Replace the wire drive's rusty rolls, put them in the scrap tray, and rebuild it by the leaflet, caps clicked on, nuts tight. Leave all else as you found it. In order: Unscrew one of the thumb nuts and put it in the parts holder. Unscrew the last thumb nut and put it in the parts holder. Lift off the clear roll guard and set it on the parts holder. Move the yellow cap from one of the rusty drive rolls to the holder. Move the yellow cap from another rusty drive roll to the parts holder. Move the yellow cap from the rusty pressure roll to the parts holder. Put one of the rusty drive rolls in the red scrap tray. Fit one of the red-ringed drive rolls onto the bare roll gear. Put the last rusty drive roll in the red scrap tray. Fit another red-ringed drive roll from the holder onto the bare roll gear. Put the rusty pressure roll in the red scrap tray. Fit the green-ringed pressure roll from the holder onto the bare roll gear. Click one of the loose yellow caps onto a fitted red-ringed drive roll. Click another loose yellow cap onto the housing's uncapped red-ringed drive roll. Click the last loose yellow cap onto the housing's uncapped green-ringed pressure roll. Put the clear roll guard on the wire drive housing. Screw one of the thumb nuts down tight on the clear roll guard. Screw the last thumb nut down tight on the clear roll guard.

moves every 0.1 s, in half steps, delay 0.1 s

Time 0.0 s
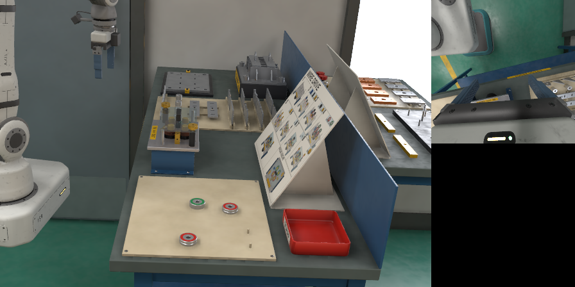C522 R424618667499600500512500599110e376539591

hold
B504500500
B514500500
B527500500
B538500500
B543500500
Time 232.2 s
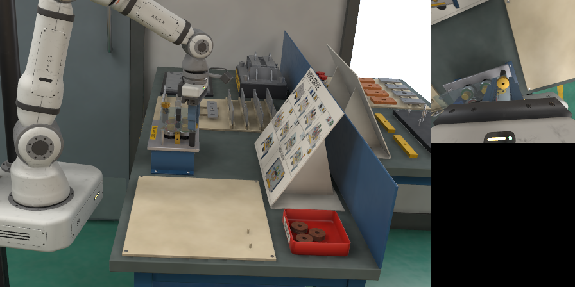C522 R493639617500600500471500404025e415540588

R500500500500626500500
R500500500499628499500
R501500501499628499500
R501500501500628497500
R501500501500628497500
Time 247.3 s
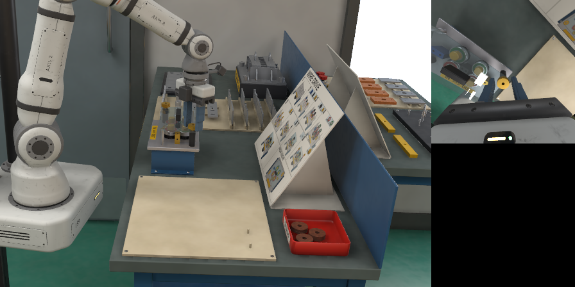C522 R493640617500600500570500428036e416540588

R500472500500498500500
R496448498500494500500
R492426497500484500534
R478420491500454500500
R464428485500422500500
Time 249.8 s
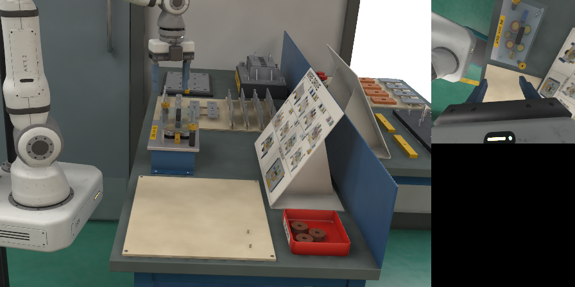C522 R477611611500600500592500539070e391538579

done
